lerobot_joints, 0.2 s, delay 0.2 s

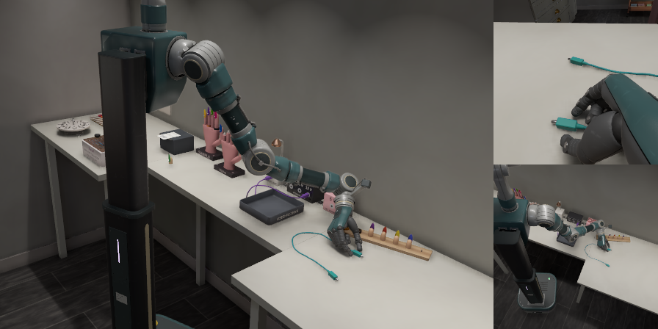R joints 17 22 48 46 131 94 -10, 197 -643 14, -25 -63 -74, -93 36 1, 16, tips 15 25 124, 15 69 126, 6 43 74, -10 40 66, -21 40 59. Torso joints 851. Base. Camera -1116 -942 823, 82 43 -38, 48 -88 4
{"j1.pos": 16.6, "j2.pos": 22.1, "j3.pos": 47.9, "j4.pos": 46.2, "j5.pos": 130.7, "j6.pos": 93.7, "j7.pos": -10.4, "grip.pos": 17, "thumb_x.pos": 15.1, "thumb_y.pos": 25.1, "thumb_z.pos": 123.9, "index_x.pos": 14.9, "index_y.pos": 69.2, "index_z.pos": 125.7, "middle_x.pos": 6.4, "middle_y.pos": 43.5, "middle_z.pos": 74.0, "ring_x.pos": -9.7, "ring_y.pos": 40.2, "ring_z.pos": 66.1, "little_x.pos": -21.1, "little_y.pos": 39.5, "little_z.pos": 59.3, "t1.pos": 851.1, "forward.pos": 0.0, "left.pos": 0.0, "turn_left.pos": 0.0}

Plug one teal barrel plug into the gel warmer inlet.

{"j1.pos": 16.9, "j2.pos": 22.4, "j3.pos": 47.9, "j4.pos": 45.3, "j5.pos": 130.8, "j6.pos": 93.3, "j7.pos": -10.2, "grip.pos": 11, "thumb_x.pos": 14.5, "thumb_y.pos": 28.3, "thumb_z.pos": 124.8, "index_x.pos": 15.0, "index_y.pos": 62.7, "index_z.pos": 125.3, "middle_x.pos": 6.3, "middle_y.pos": 43.7, "middle_z.pos": 73.4, "ring_x.pos": -9.7, "ring_y.pos": 40.2, "ring_z.pos": 65.9, "little_x.pos": -20.9, "little_y.pos": 39.6, "little_z.pos": 59.4, "t1.pos": 851.0, "forward.pos": 0.1, "left.pos": 0.0, "turn_left.pos": 0.0}
